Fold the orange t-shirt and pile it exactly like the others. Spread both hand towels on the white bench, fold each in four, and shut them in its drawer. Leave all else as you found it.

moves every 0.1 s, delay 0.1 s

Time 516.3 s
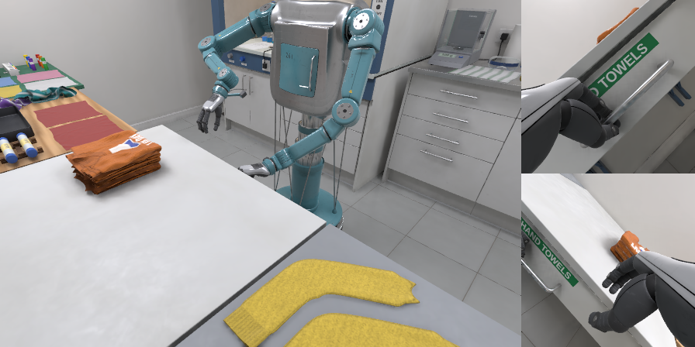C533 R447627531488598483444479420044t515517624i521576625m504577625e439569626 L473667483444577469567564538000t514459622i521452624m504455621e574602507

Lt503467483
hold
Li497521489
hold
L496498495m501503498
L495498495
L495498495
L495498495m500504498
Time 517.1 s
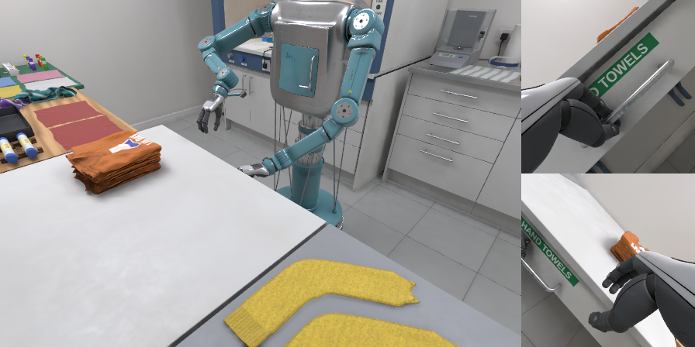C533 R447627531488598482444479420044t515517624i521576625m504577625e439569626 L473667482444577469567564538000t514459623i521452625m505455621e573602507

L495498494
L494498494
L494498493
Lt506467482i497523487
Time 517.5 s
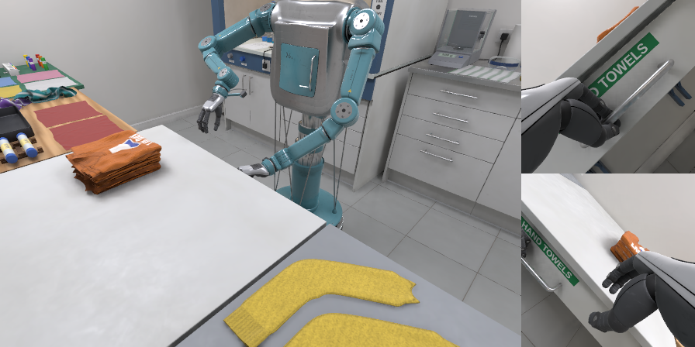C533 R447627531488598482444478420044t515517624i521576625m504577625e439569626 L473667482444577470567564538000t514459623i521452625m504456621e573601507

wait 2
L494498494t502482493i499512495m500501500
L495497495t499500500i501500500m500499500
Lt499501500i500499500
L496499497t498500499i497498500m500498500
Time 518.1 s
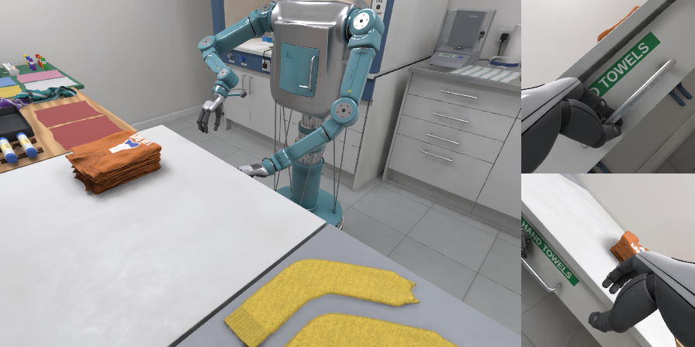C533 R447627531488598483444479420044t515517624i521576625m504577625e439569626 L472667481444577469567564538000t516463624i524452625m504456620e572601507

L498499498t499499499i498497500m500497500
L500498499t500499499i499496500m500496501
L500499499t500507500i500487500m499488502
L500499499t500515501i500482501m500480504
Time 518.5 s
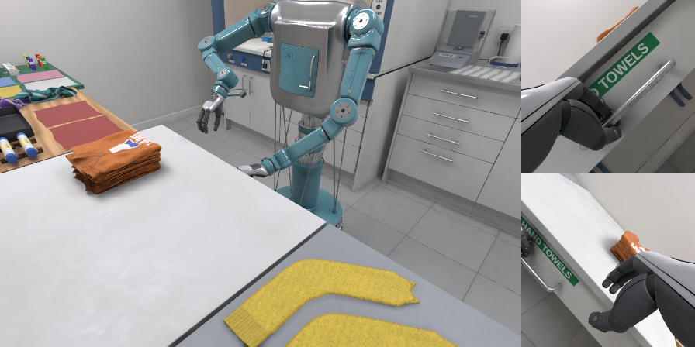C533 R446627531488598483444479420044t515517624i521576625m504577625e439569626 L472667482444577469567564537000t515464623i521449625m505454620e572601507

L500499500t500519501i500481501m500472504
Lt500510501m500472504
L498498497t500502500m500470504
L497497497i499497500m500468504
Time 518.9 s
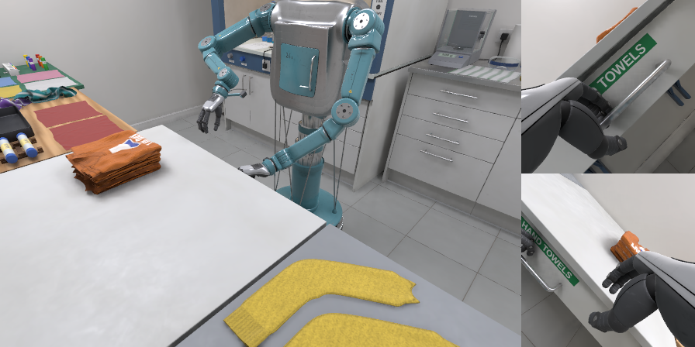C533 R447627531488598483444479420044t515517624i521576625m504577625e439569626 L474668483444577469567564537030t515481624i522430626m505441620e573602507

L497496496499499501500m500467504
Lm500468504
Lm499470504
L494495493500500500500m499470504
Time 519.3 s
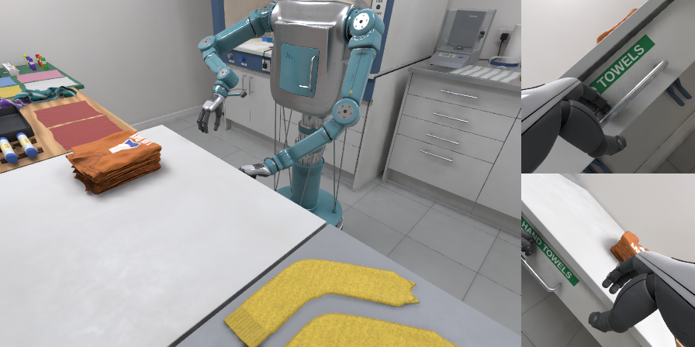C533 R447627531488598482444479420044t515517624i521576625m504577625e439569626 L475668484444576469567564537034t515479624i521428625m505431622e574602508

Lm498471503
Lm498471503
hold
L492493492m498471502
L492491491m498472502
L491488490
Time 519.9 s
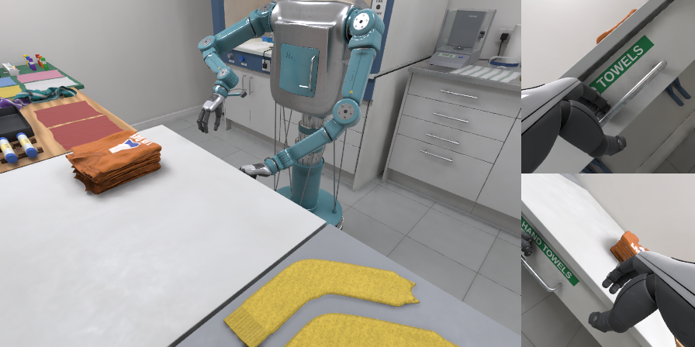C533 R447627531488598482444478420044t515517624i521576625m504577625e439569626 L475668484444577469567564537036t515479624i521428625m504428625e575602508

L491486490
L492484490m497471502
L493483490
L495483490
